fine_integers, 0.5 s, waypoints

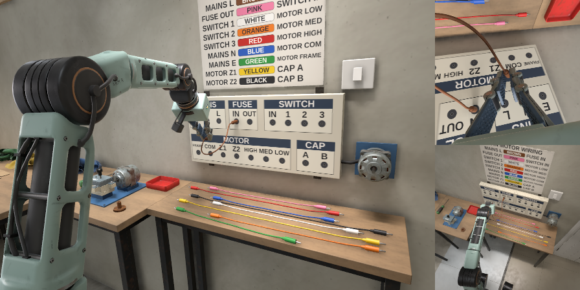R 682 153 229, 70 18 -69, -24 97 0, 11. Base. Camera -86 -352 412, 83 50 -23, 50 -86 -6
68192,15311,22942,-2811,23158,1268,1062,0,0,0

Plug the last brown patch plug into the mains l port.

70021,14407,27932,19,22685,-58,0,26,2,-1
